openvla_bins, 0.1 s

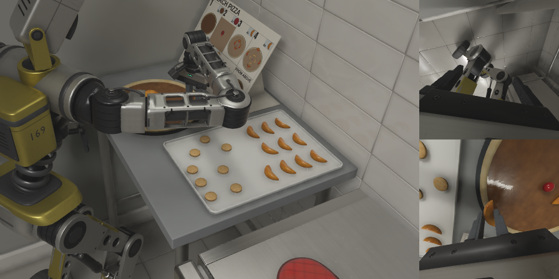R -51 -122 1446, -4 79 62, -84 -36 40, 22. L -495 40 1601, 13 87 47, 99 -14 0, 110. Base. Camera 1722, 4 -79 -62

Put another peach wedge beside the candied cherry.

119 121 136 129 103 108 42 128 128 128 128 128 128 255 128 128 128
